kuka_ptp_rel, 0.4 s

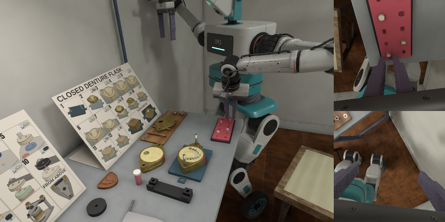R joints 158 48 -114 106 -41 106 -124, 310 -230 336, 0 0 -100, 0 -100 0, 128. L joints 116 74 -121 137 110 -76 100, 242 224 37, -25 -24 -94, 68 -73 1, 17. Torso joints 319. Base. Camera 786 852 497, -32 -83 -46, -91 41 -9

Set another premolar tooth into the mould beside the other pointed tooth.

L: PTP_REL {A1 -1.02, A2 0.08, A3 -0.56, A4 0.00, A5 -1.33, A6 1.00, A7 0.25}
L: GRIP(0.0)
